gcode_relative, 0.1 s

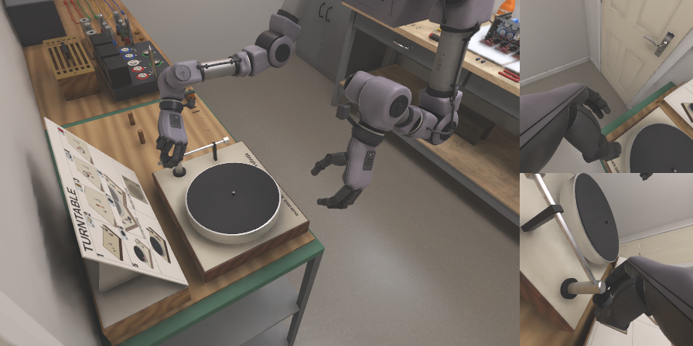R 624 -81 1001, 54 4 -84, -6 100 1, 28, tips 15 25 124, 22 68 125, 5 68 125, -12 43 56, -28 40 51. L 389 305 1141, 39 -49 -78, -23 -87 43, 52, tips 15 -13 124, 24 -81 125, 5 -81 125, -14 -81 122, -35 -80 110. Base. Camera 774 658 1697, -37 -58 -72, -86 51 4

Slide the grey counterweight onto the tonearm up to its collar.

T1 G91 G1 X0.0 Y0.0 Z0.0 A0.0 B0.0 C0.0 S14.5
T1 M100 (thumb) -0.6 -7.5 1.5
T1 M100 (index) 0.5 5.0 1.0
T1 M100 (middle) 0.0 3.1 0.1
T2 G91 G1 X0.0 Y0.0 Z0.0 A0.0 B0.0 C0.0 S52.3
